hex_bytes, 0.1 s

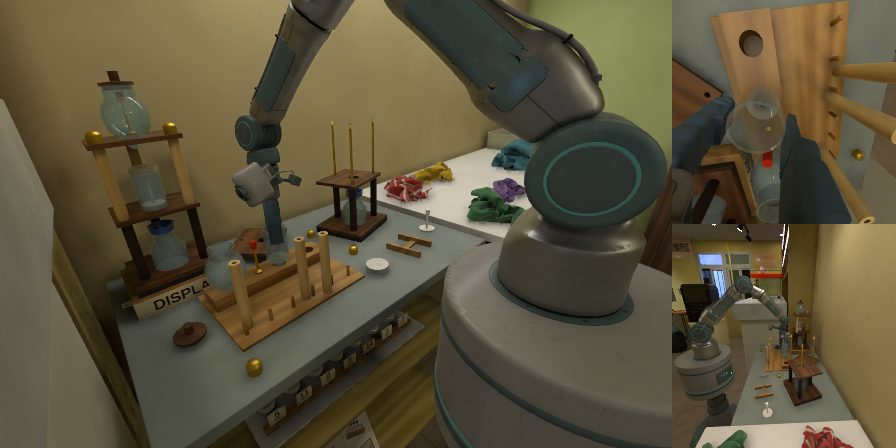R -165 328 668, 3 99 -9, 31 -10 -94, 60. Base. Camera 453, -2 41 91, 100 6 0

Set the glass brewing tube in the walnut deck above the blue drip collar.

8117F076F8067F981B75B800800800
